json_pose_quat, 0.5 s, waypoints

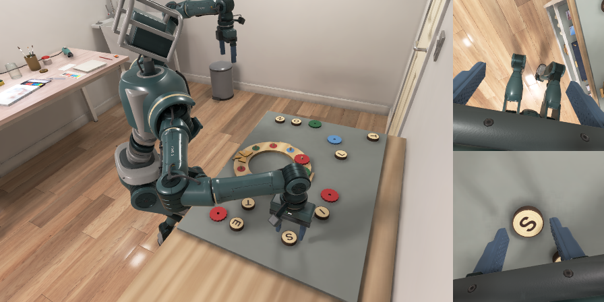R 231 -647 53, 0 0 -100, -61 79 0, 57. L 397 127 294, 0 0 -100, 0 -100 0, 110. Base. Camera -98 -1064 760, 28 74 -62, 91 -40 -7
{"right": {"position": [0.231, -0.647, 0.053], "rotation": [0.002, -0.324, 0.946, 0.002], "gripper": 0.057}, "left": {"position": [0.397, 0.127, 0.294], "rotation": [0.000, 1.000, 0.001, 0.001], "gripper": 0.110}, "base": [0.000, 0.000, 0.000]}

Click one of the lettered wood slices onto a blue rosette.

{"right": {"position": [0.231, -0.647, 0.030]}}
